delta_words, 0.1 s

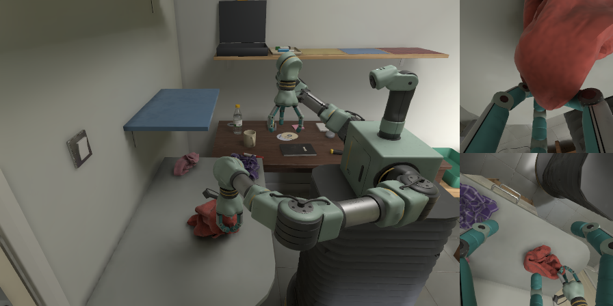R 210 422 989, -2 100 -10, -2 -10 -99, 106, tips 0 -64 147, 52 30 147, -52 30 147. L -11 661 670, 0 100 0, 0 0 100, 7, tips 0 18 143, 8 2 147, -7 2 147. Base. Camera 1543, -1 48 88, 100 2 0

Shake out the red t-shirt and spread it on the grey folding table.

R left 3 down 12 away 1 tipnear 4 ccw 1 tipleft 1 close 10t500508500i496497500m504497500 L left 1 up 59 near 1 tipaway 0 open 19t500484492i465513472m534513472 B500500500
